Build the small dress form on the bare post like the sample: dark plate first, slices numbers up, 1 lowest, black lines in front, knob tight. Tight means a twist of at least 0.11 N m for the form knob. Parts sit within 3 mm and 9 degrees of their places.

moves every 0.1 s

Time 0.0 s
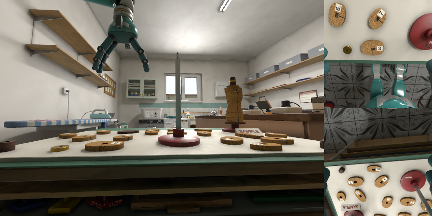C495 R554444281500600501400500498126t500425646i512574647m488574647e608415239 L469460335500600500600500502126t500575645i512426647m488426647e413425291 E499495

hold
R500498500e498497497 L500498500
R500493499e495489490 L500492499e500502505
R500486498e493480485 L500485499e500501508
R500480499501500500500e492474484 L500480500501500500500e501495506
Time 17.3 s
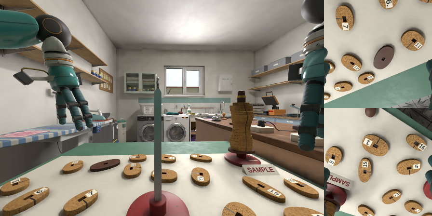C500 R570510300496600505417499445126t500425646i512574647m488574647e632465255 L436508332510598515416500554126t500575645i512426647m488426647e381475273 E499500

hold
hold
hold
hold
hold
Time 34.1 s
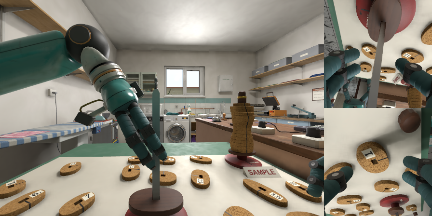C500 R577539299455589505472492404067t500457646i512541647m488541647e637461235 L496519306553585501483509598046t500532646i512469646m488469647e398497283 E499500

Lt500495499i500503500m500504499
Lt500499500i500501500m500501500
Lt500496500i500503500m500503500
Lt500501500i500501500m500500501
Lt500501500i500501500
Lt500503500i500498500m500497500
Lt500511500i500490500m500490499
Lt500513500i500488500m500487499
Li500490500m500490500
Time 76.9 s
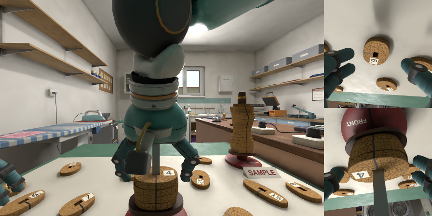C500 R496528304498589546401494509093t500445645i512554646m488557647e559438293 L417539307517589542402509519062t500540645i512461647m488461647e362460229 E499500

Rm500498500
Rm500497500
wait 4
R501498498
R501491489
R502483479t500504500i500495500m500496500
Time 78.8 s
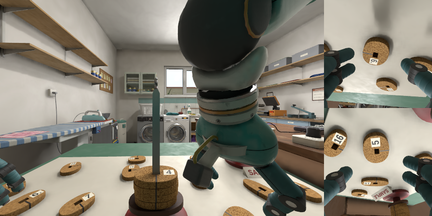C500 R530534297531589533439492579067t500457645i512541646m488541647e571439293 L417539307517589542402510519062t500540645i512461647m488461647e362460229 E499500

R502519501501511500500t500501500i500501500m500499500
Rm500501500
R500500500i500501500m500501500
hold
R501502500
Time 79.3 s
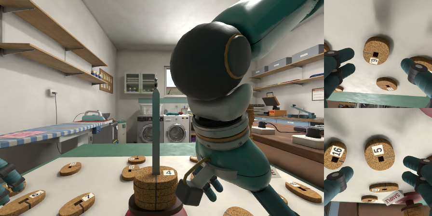C500 R530539298534589531447491584066t500458645i512541646m488541647e569443295 L417539307517589542402509519062t500540645i512461647m488461647e362460229 E499500

R504508505
R508515510500501500500
R509520511
R507520509
R504516504
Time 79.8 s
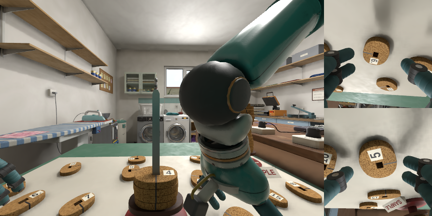C500 R534546301534589530448491585066t500458645i512541646m488541647e571449296 L417539307517589542402509519062t500540645i512461647m488461647e362460229 E499500

R501510501
R500505500
hold
hold
R499502500500500501500t500504500i500496500m500496500
Rt500512500i500488500m500488500
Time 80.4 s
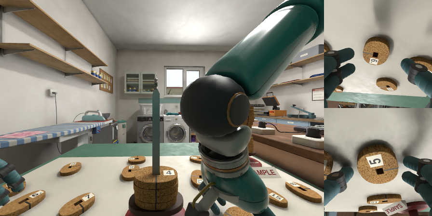C500 R534550302535589530447492585065t500458645i512540646m488540647e571451297 L417539307517589542402509519062t500540645i512461647m488461647e362460229 E499500

Ri500488500m500488500
R499502500t500512500i500490500m500490500
Rt500507500
Rt500502500i500499500m500499500
Rt500506499i500497499m500498499
Rt500509498i500494498m500496498
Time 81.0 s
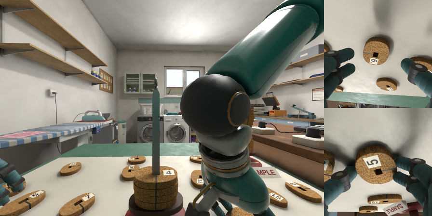C500 R534550302535589530447492585048t500463646i512530647m488528647e571451297 L417539307517589542402509519062t500540645i512461647m488461647e362460229 E499500

Rt500510498i500494499m500495499
Rt500511498m500495499
hold
Ri500494499m500494499
hold
R500501501
R500495501
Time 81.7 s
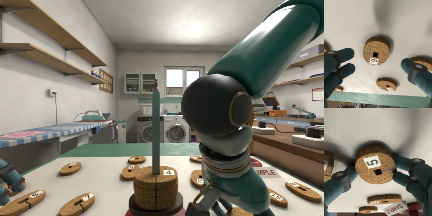C500 R534549302534589530447491585047t500465645i512529646m488528647e571451297 L417539307517589542402509519062t500540645i512461647m488461647e362460229 E499500

R499486501500499500500
R498471503500494500500e508476491
R496458507500488500500e513467486
R494450510500481500500e519464480
R492446513500475500500e525462475
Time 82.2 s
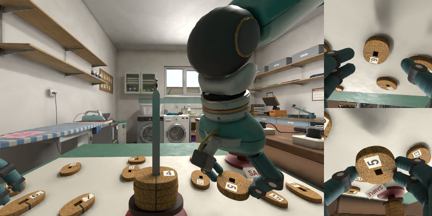C500 R532529306526589538430491570047t500465645i512530646m488528647e577438290 L417539307517589542402510519062t500540645i512461647m488461647e362460229 E499500

R491446512499471499500
R490445511499469499500
R489448509499468499500
R488451508500467500500
R487455505500467500500
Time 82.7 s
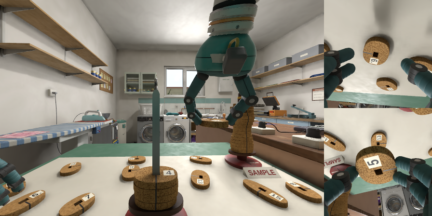C500 R525500311500589546402491518047t500465645i512530646m488528647e594426276 L417539307517589542402510519062t500540645i512461647m488461647e362460229 E499500

R486458503499467500500e522495480
R486462501499467499500e518496483
R485466498500467499500
R484470496500467500500
R484473494499467500500
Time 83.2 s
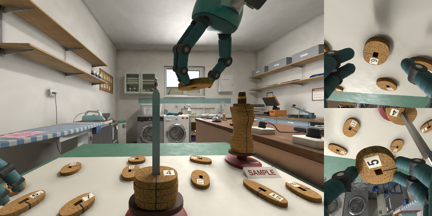C500 R517480309474589538410492457047t500465645i512530646m488528647e603425268 L417539307517589542402510519062t500540645i512461647m488461647e362460229 E499500

R484477492499467500500
R482480490499467500500e500503503
R481484487499467500500e497503506
R481488484500466500500e494505510
R480492481500466500500e491506513
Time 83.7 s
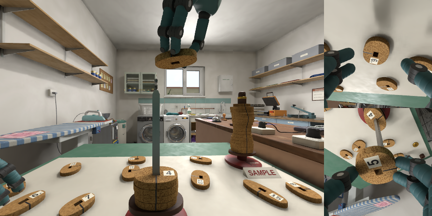C500 R506471302457589515452492412047t500465645i512530646m488528647e602428271 L417539307517589542402509519062t500540645i512461647m488461647e362460229 E499500

R480495480499468500500e487506515
R482499482499473500500e487506514
R486500486499480501500e490505511
R493500492500489501500
R498500497500496500500
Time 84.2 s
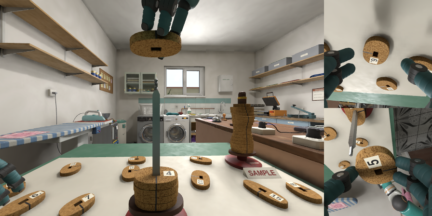C500 R499470294454589498488492401047t500465645i512530646m488528647e597430277 L417539307517589542402509519062t500540645i512461647m488461647e362460229 E499500

hold
hold
R500503512500502501500
R499507524501503502500
R499512526501503503500
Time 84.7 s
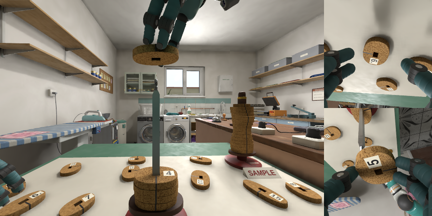C500 R499472300453588499486492401047t500465645i512530646m488528647e596432278 L417539307517589542402509519062t500540645i512461647m488461647e362460229 E499500

R499515521
R499514512e500505503
R499512504
R500511500
R501513500
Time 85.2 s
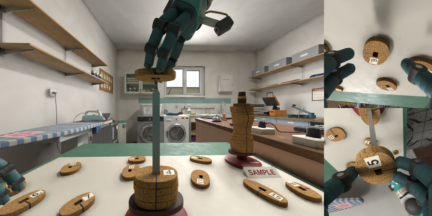C500 R499479305452588500485492402047t500465645i512530646m488528647e596435281 L417538307517589542402509519062t500540645i512461647m488461647e362459229 E499500

R501516500
R500518500
R500519499
R500519499e501503501
R500526499
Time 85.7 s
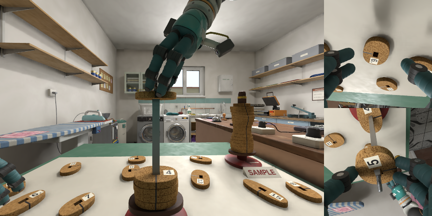C500 R499490305452588501484492402047t500465645i512530646m488528647e597438282 L417539307517589542402509519062t500540645i512461647m488461647e362460229 E499500

R500532499
R500537499
R500539499
R500539498500500501500e500514506
R500539498e498514506
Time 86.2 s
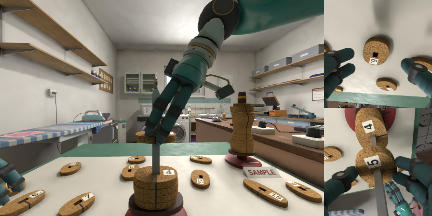C500 R499510305451587501484492402047t500465645i512530646m488528647e598446285 L417539307517589542402509519062t500540645i512461647m488461647e362460229 E499500

R500538498e497515507
R500536498e496514507
R500528498
R500519498
R500509498
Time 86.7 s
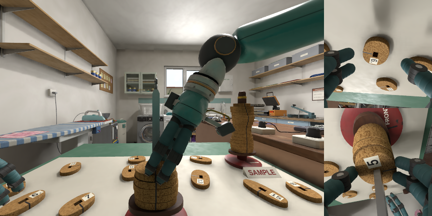C500 R499524305451587501484492402047t500465645i512529646m488527647e597453288 L417539307517589542402509519062t500540645i512461647m488461647e362460229 E499500

hold
hold
Rt500507499i500495499m500495499 L503508508
Rt500502500i500498500m500498500 L507516517500499500500
Rt500499500i500501500m500501500 L508520518
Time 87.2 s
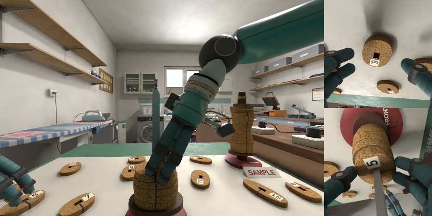C500 R499525305451587501484492402048t500463645i512529646m488527646e597453288 L419543312517589542402510518062t500540645i512461647m488461647e361469232 E499500

Rt500498500i500503500m500503500 L507519515
Rt500498500i500504500m500505500 L504516509
R502500499t500497500i500505500m500506500 L502512503t500496500i500504500m500504500
R510493500t500494500i500508500m500513500 L500506500t500488500i500512500m500512500
R520484501t500497500i500504500m500508500 L501503499500499500500t500488500i500512500m500512500
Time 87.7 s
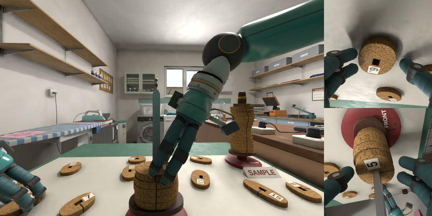C500 R500524305451587501484492402058t500459645i512535646m488534646e598453287 L420549315516589543402509518056t500538646i512465647m488465647e362480236 E499500

R533479501500502500500t500501500m500504500 Lt500488500i500511500m500510500
R544480502500506500500t500505500m500499500 Lt500494500i500505500
R550494504499516500500e539495463 Lt500497499i500502499m500501499
R552509506498525499500e535497463 Lt500493498i500504499m500502499
R553515507499529499500e532500462 L501503499t500489497i500507498m500505498
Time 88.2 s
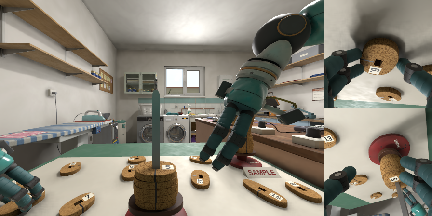C500 R527520307454588513457491410058t500462645i512537646m488537646e617450270 L420549315515589543402508517044t500533645i512471647m488474646e362480237 E499500

R553516507499529500500e528503462
R553515507499530500500
R553517507499530499500 Lm500506498
R552516508499530499500 Lm500506499
R552516508499530499500
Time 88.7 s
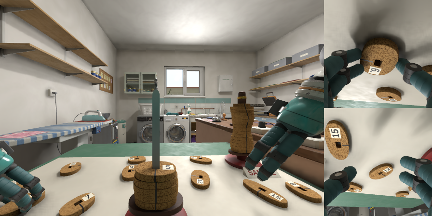C500 R554528311466588533419490443058t500462645i512537646m488537646e631452250 L420549315515589543402509517043t500532645i512471647m488474646e362480236 E499500

R552516507499530499500
R552516508499530499500
R553516508500530499500
R551516508500529499500
R542513507500524499500
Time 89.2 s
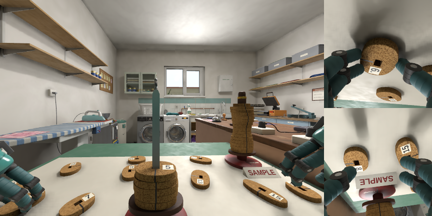C500 R586537316491589545401490500058t500462645i512537646m488537646e635454238 L420549315515589543402509517043t500532645i512471647m488474647e361480236 E499500

R532510506500518499500
R517505503500510500500
hold
R500500500
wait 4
R499500501
